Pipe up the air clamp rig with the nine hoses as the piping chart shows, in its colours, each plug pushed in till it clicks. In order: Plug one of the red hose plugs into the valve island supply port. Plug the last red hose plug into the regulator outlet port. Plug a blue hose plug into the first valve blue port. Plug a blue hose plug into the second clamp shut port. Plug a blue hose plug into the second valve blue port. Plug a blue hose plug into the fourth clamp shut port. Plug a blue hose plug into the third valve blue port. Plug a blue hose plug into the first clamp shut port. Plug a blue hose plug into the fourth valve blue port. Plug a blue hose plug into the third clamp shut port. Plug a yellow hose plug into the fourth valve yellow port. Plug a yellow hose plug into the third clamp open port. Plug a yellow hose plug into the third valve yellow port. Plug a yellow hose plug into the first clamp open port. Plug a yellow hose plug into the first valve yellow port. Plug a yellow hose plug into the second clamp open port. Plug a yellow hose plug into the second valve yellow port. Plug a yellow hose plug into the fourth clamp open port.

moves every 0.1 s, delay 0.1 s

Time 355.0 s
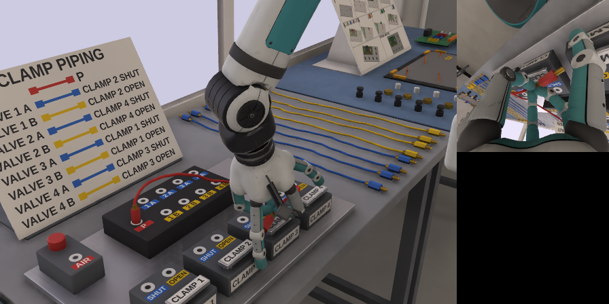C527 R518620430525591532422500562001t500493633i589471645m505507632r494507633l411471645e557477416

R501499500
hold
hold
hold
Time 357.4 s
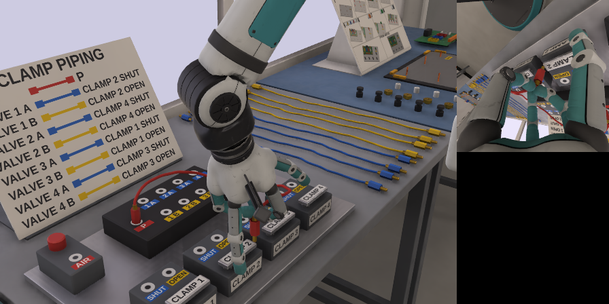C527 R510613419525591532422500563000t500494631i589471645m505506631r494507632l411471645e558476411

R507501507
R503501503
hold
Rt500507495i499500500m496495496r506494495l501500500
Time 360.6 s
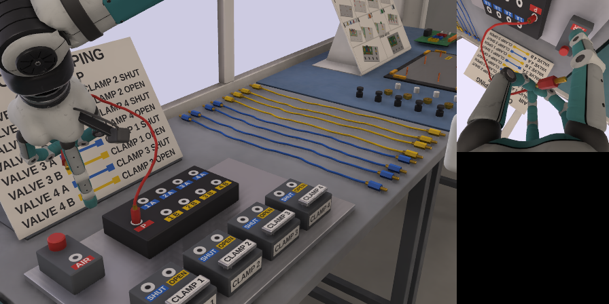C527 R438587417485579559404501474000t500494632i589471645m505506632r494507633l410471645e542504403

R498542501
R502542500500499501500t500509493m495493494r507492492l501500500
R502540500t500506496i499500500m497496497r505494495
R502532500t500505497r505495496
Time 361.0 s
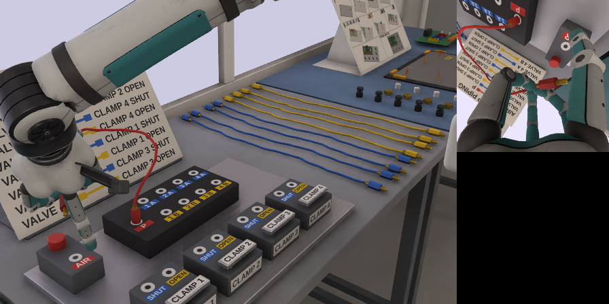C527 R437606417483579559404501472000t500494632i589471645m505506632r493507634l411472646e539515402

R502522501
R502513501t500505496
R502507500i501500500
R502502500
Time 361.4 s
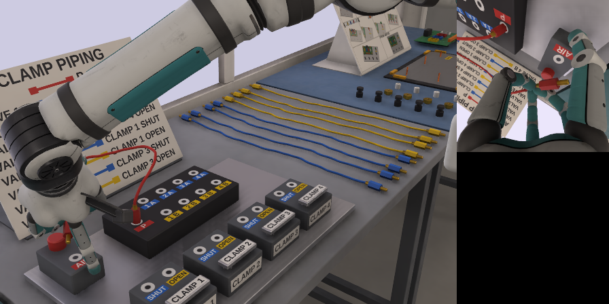C527 R437613417483579559404501472000t500494633i588471645m505507633r493507634l412472645e538519402

R502500500
hold
hold
hold
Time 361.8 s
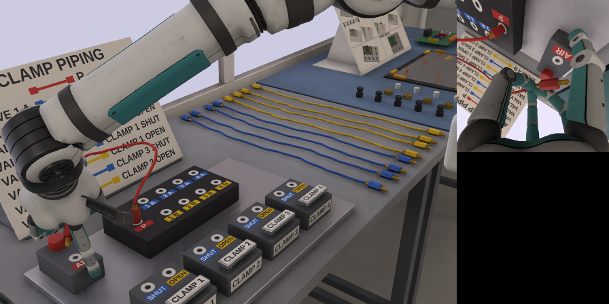C527 R437613417483579559404500472000t500494633i589471645m505507633r493507634l412472645e538520402

hold
hold
hold
hold
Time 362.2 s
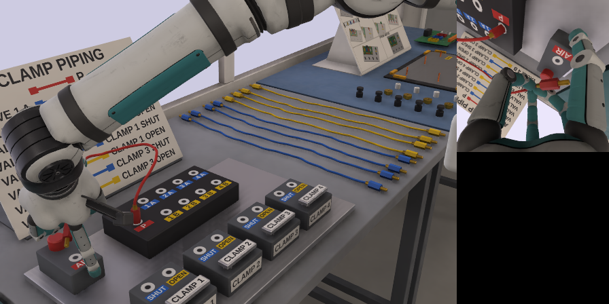C527 R437613417483579559404500472000t500494633i589471645m505507633r493507634l412472645e538519402

hold
hold
hold
hold
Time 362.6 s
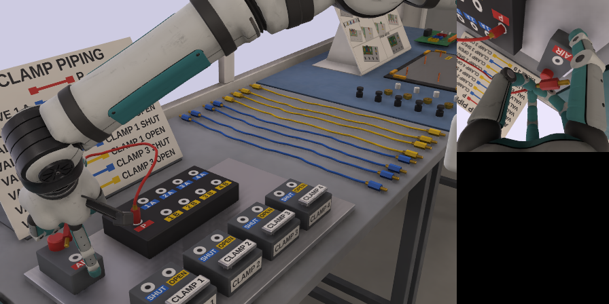C527 R437613417483579559404500472000t500494633i589471645m505507633r493507634l412472645e538519402

hold
hold
hold
hold
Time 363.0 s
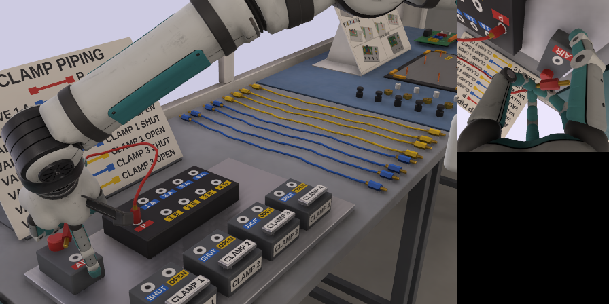C527 R437613417483579559404501472000t500494633i589471645m505507633r493507634l412472645e538519402

hold
hold
hold
hold
R502486500
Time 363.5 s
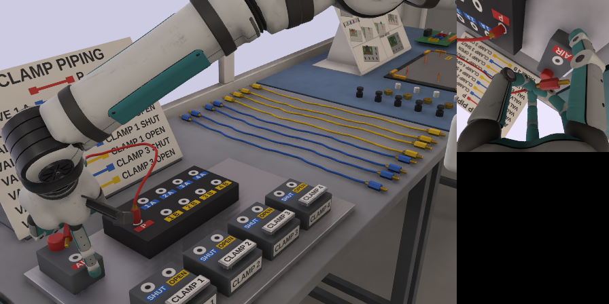C527 R437613417483579559404500472000t500494633i589471645m505507633r493507634l412472645e538519402

R502472500500500501500
R503457501
R507450501500502500500
R519453503498507500500
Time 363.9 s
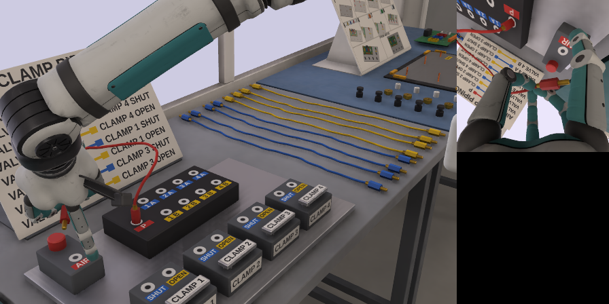C527 R438600417482579559404500472000t500494633i589471645m505507633r493507634l412472645e541508403

R534464506497511499500t500506495
R546481509496515499500
R553497510496518499500t500507494m496495495r506493493
R555506510495519499500t500508494m496494495
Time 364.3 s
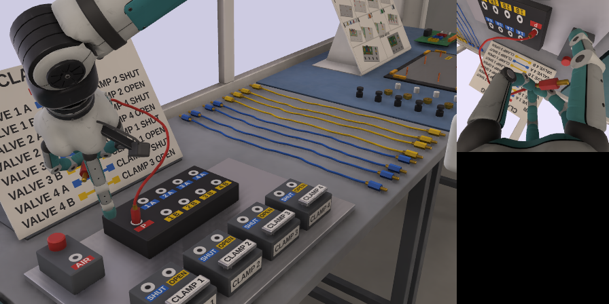C527 R453588420493582557401499490000t500494633i589471645m505507633r493507634l412472645e548490406

R556508510495520500500t500509493m495493494r507492492
R557509510495520500500t500510492m495492493r508491492
R556509510495519500500t500511491m494492492r508490491
R556509510495519500500
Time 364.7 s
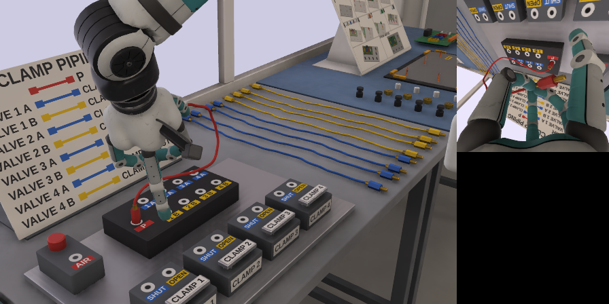C527 R478592424509586551402499519000t500494633i589471645m505507633r494507634l412471645e556478410

R556509510495519501500
R556509510496519501500
R555510509496519501500
R551517508496518502500
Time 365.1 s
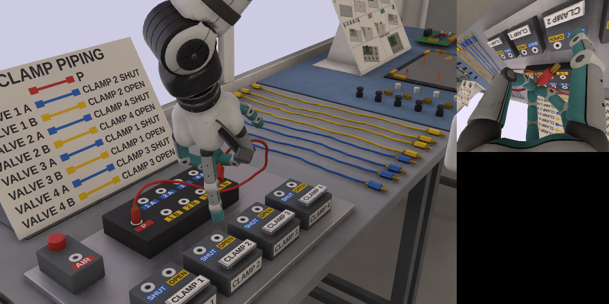C527 R502596429520589541411499546000t500494633i589471645m505507633r494507634l412471645e564469415

R545525507496515502500
R529534503497510501500
R513539500499505500500
R504534498
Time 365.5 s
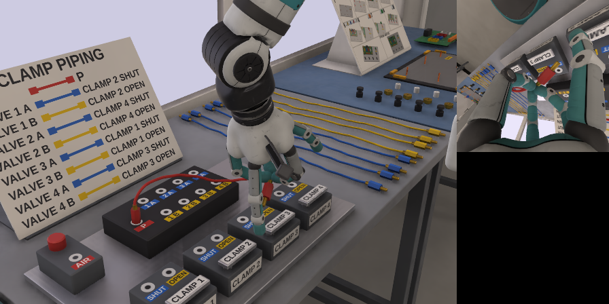C527 R518609431525591532422500562000t500494633i589471645m505507633r494507634l412471645e562471417

R501525498
R500515499
R501508500
hold
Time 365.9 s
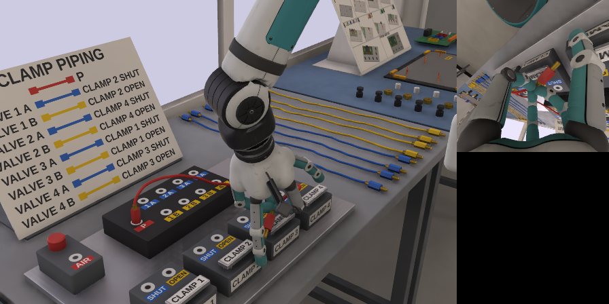C527 R518620430526591532422500562000t500494633i589471645m505507633r494507634l412471645e557476416

R501500500
R501499500
hold
hold
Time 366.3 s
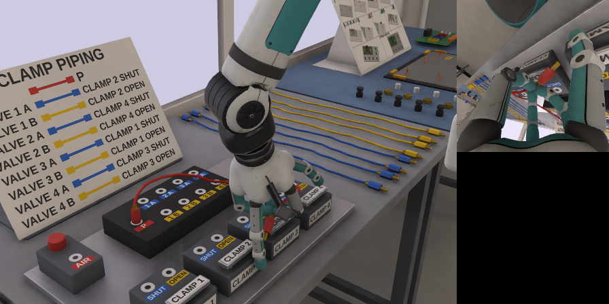C527 R518620430525591532422500562000t500494633i589471645m505507633r494507634l412471645e557477416

hold
hold
hold
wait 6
R494501500
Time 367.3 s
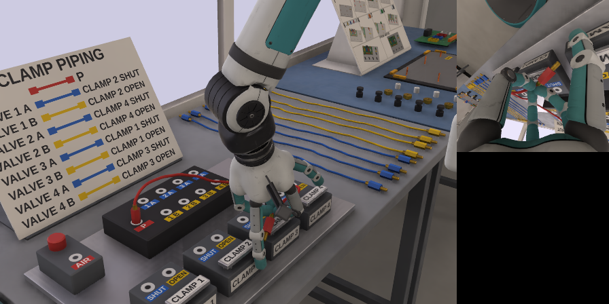C527 R518620430525591532422500562000t500494633i589471645m505507633r494507634l412471645e557477416

R488502499499501500500
R490503498
R494503498
R496502499
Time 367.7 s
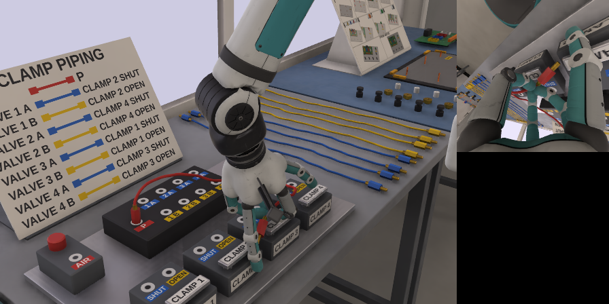C527 R515621429526591531422501562000t500494633i586466646m505507633r494507634l412471645e555479416

R497500499
R497496497
R497493495
R497491494i503505499
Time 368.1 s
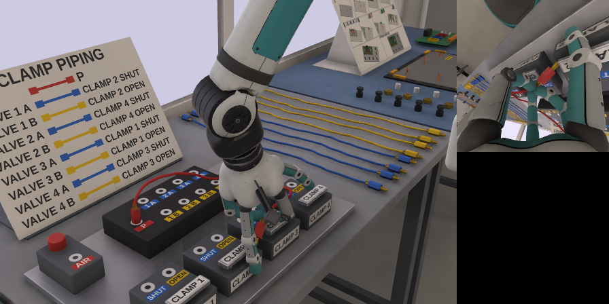C527 R514621428526591531421501562000t500494633i586466646m505507633r494507634l412471645e555479415

R497491494
R497491493
R497491492
R497492491
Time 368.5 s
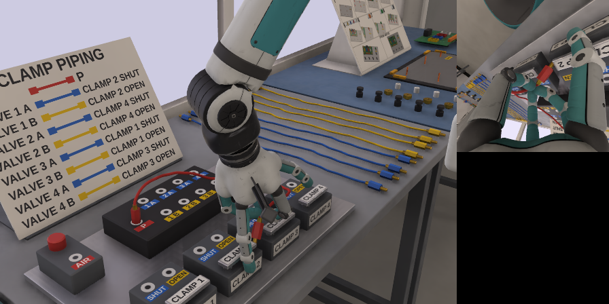C527 R512618425526591531422501562000t500494633i588469645m505507633r494507634l412471645e556478414

R498494491
R498495491t500507493m496494494r506493493
R498496491t500505496m497496497r505495495
R498497491m497496496r505494495
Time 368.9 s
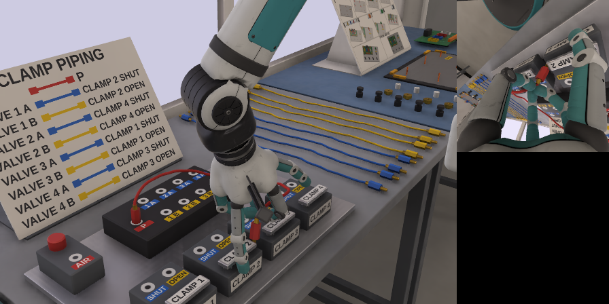C527 R511616421526591531422500563000t500494633i589471645m505507633r494507634l412471645e557477412

R499498493500500501500r505495495
R503497500t500506495m497495496r505494495
R507495506
R506496505
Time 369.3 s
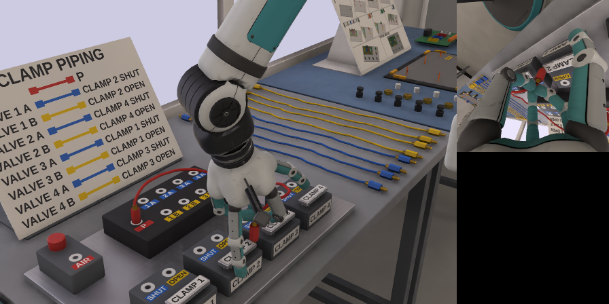C527 R511615420525591532422500563000t500494633i589471645m505507633r494507634l412471645e558476411

R503498502m496495495r506493494
Rt500508493m496494494r506493493
Rt500505496m497496496r505495495
hold
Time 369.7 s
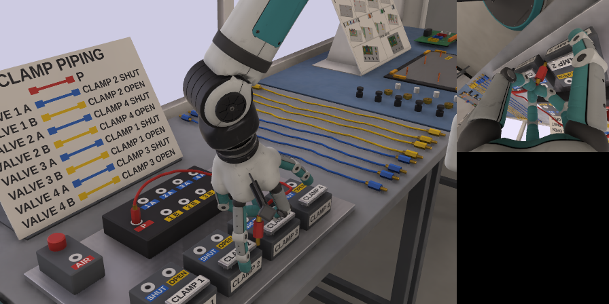C527 R512614421525591532422500563000t500494633i589471645m505507633r494507634l412471645e558476412

R501497500
R502487500500500500500
R501476500
R495470500500497499500t500506495m497495496r505494495
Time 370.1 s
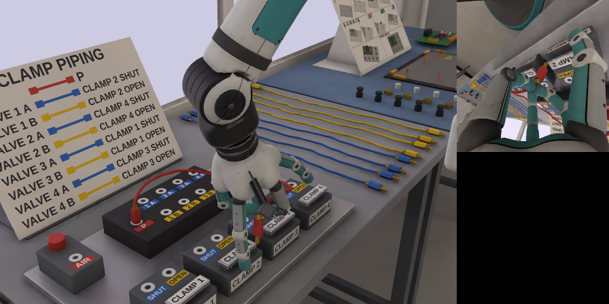C527 R512611421525591532422500563000t500494633i589471645m505507632r494507634l412471645e561473412

R487468500501494499500t500505496m497496497
R475471499502490498500
R465475498503486498500
R456479498504483498500t500506495m496495496
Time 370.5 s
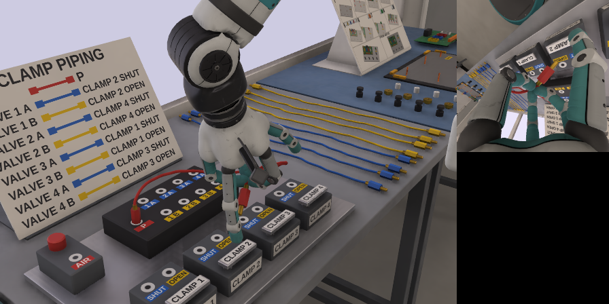C527 R503598420523590536415501553000t500494633i589471645m505507633r494507634l412471645e562472411

R452482498505482498500t500507494m496494495r506493494
R451483497505481498500t500506495m497495496r505494495
R451482497505481499500t500507494m496494495r506493494
R452482498505481500500t500508493m495494494r507492493
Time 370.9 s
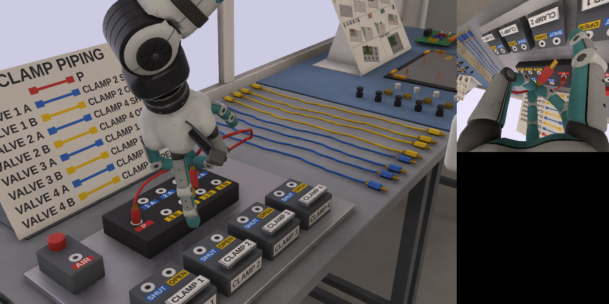C527 R481590419515587547404501527000t500494633i589471645m505506633r494507634l412471645e555480408

R452482498505481500500t500509492m495493493r507492492
R451482497505481500500t500510491m494492492r508491491
R451483497505481501500t500511491
R451487498505480502500
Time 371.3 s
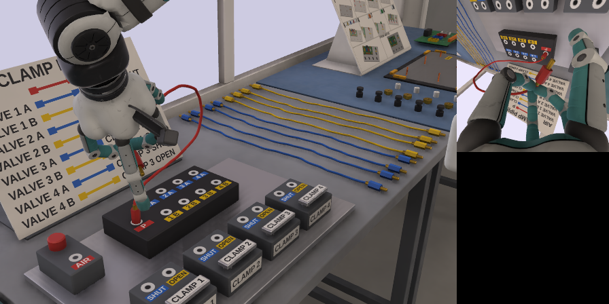C527 R458582418500583556400501499000t500494632i589471645m505506632r494507634l412471645e548490405

R453495498505481502500
R464513498504485501500r508490491
R477531499503490501500
R489540500
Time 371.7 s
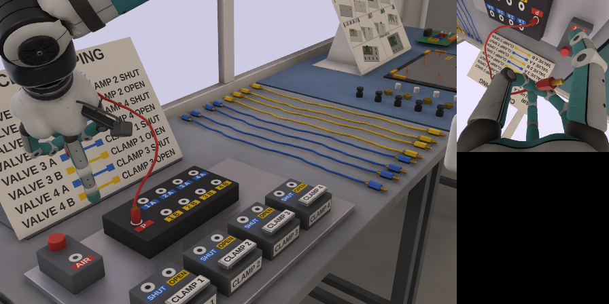C527 R439584417486579559403501475000t500494632i589471645m505506632r494507634l412471645e542504403

R498542500500498502500
R502542500
R503540500
R502532500t500509493m495493494r507492492
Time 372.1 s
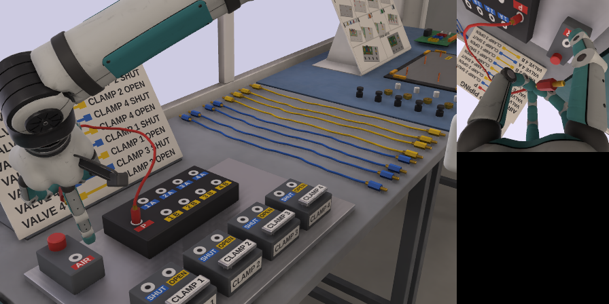C527 R437603417483579559404500472000t500494632i589471645m505506632r494507634l412471645e539514402

R501522500t500506495m497495496r505494494
R501513500t500505496m497496497r505495495
R503508501
R502502501
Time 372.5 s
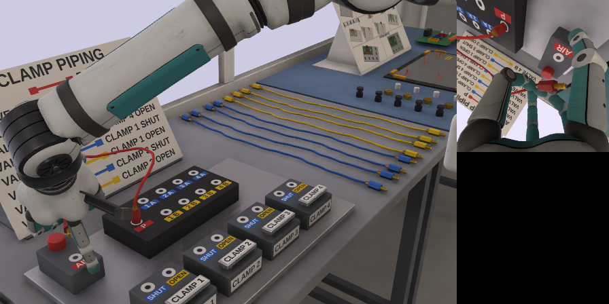C527 R437613417483579559404500472000t500494633i589471645m505507633r494507634l412471645e538519402

hold
R502499500
hold
hold
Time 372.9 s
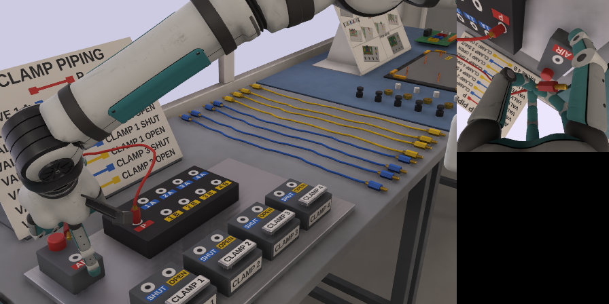C527 R437613417483579559404500472000t500494633i589471645m505507633r494507634l412471645e538519402

hold
hold
hold
hold
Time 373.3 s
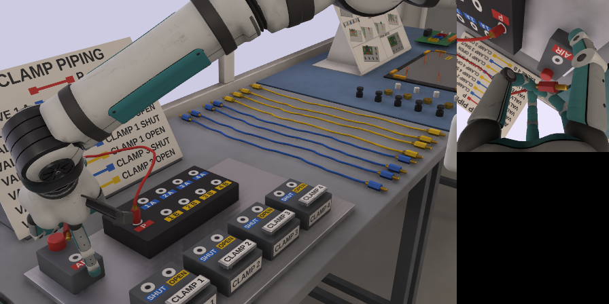C527 R437613417483579559404500472000t500494633i589471645m505507633r494507634l412471645e538519402

hold
hold
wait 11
R502486500
R502472500
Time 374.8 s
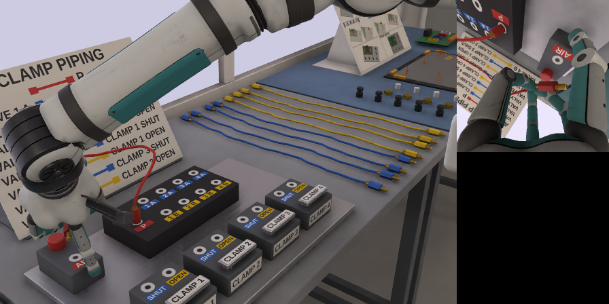C527 R437611417483579559404500472000t500494633i589471645m505507633r494507634l412471645e538518402

R503457500
R506450501500502500500
R519453504499507499500
R535464506497511499500
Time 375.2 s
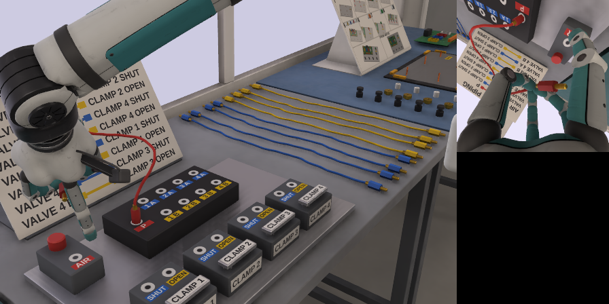C527 R441592417485579559403500476000t500494633i589471645m505507633r494507634l412471645e542504403

R546482508496515499500r505494495
R553497510496518499500t500507495m496495496r506493494
R556506511495519499500t500508494m496494495r506493493
R556508510495519500500t500509493m495493494r507492492
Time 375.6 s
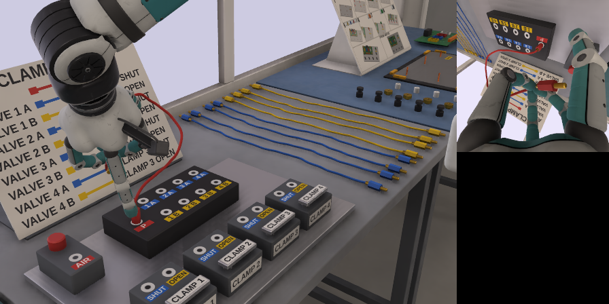C527 R462589422500583555400500500000t500494633i589471645m505507633r494507634l412471645e550487407

R557509510495520500500t500510491m494492492r508491491
R556509510495520500500
R556509510495519501500t500510491r508490491
R556509510495519501500m494492492
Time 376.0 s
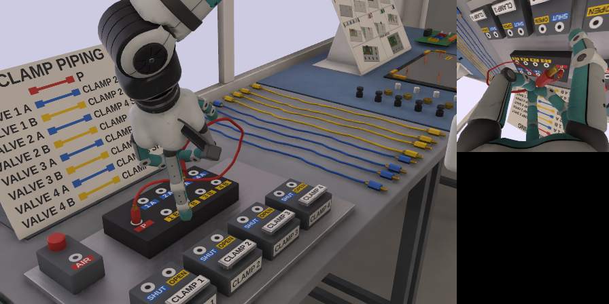C527 R487593426514587547404499529000t500494633i589471645m505506632r494507634l412471645e558476411

R556508510496519501500
R555510509496519501500
R552517508496518501500
R545524507496515502500
